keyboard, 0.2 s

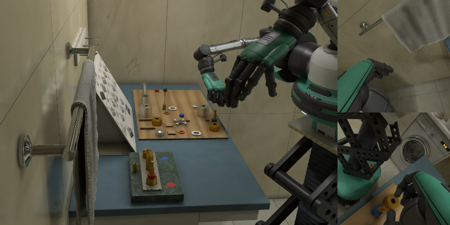R 222 575 1435, 0 100 0, 52 0 -86, 15, tips 18 26 106, 18 67 107, 6 44 74, -10 40 66, -21 39 59. L 183 267 734, 0 100 0, 89 0 45, 96, tips 15 12 123, 21 -106 124, 4 -106 125, -13 -107 122, -28 -104 102. Base. Camera 669, 2 39 92, 100 -5 0

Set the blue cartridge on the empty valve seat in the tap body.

R> f13
